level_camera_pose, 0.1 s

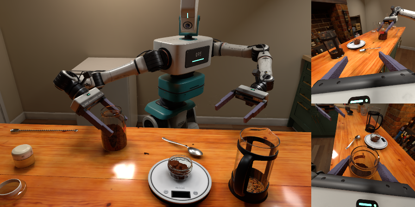R -142 428 726, 77 57 -30, -36 0 -93, 96. L 307 420 815, -75 28 -60, -62 0 78, 124. Camera 524, 0 42 91, 100 0 0
R464607432577557470464500407096 L577605454425528440438500578124

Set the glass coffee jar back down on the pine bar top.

R465608432576557470463500407086
